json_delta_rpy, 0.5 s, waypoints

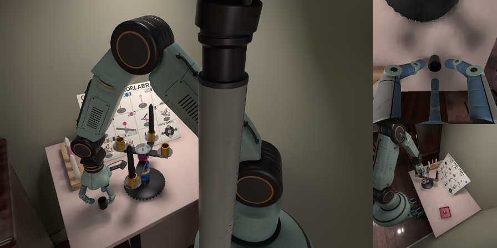R 377 217 57, 1 0 -100, -72 69 -1, 46, tips 0 -31 146, 27 16 147, -26 16 147. Base. Camera -165 403 769, 54 -59 -59, -70 -71 7

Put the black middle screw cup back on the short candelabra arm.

{"arm": {"position": {"x": 0.6, "y": 0.8, "z": -26.6}, "rotation": {"roll": 0.1, "pitch": 0.1, "yaw": 0.3}, "thumb": {"thumb_x": 0.0, "thumb_y": -0.1, "thumb_z": 0.0}, "index": {"index_x": 0.1, "index_y": 0.1, "index_z": -0.1}, "middle": {"middle_x": 0.1, "middle_y": 0.1, "middle_z": -0.1}}}
